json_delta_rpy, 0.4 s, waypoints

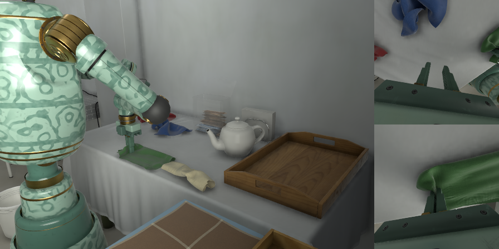R 331 -66 15, 0 0 -100, -1 -100 0, 2. L 471 93 115, 1 0 -100, -87 -49 -1, 31. Base. Camera -338 -1048 495, 68 66 -31, 68 -73 -5

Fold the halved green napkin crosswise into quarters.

{"right": {"position": {"x": 0.2, "y": -6.8, "z": 19.6}, "rotation": {"roll": 1.3, "pitch": 0.0, "yaw": 0.0}}, "base": {"forward": 0.0, "left": 0.1, "turn_left": 0.0}}
